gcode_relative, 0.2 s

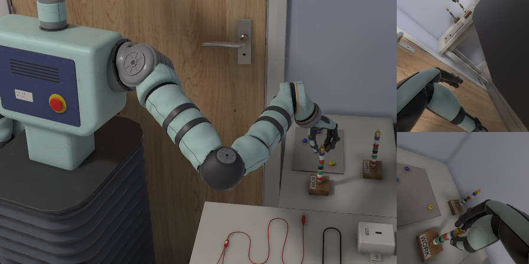R 240 -604 133, -1 0 -100, 70 -71 -1, 16, tips 11 25 105, 20 54 106, 5 53 105. L 248 60 82, 0 0 -100, -42 91 0, 81, tips 13 10 103, 18 -89 104, 3 -90 105. Base. Camera -1062 -901 1102, 74 36 -57, 42 -91 -4

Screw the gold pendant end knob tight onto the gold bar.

T1 G91 G1 X-1.1 Y-0.9 Z0.5 A0.2 B0.0 C23.8 S16.2
T1 M100 (thumb) 0.9 0.1 0.0
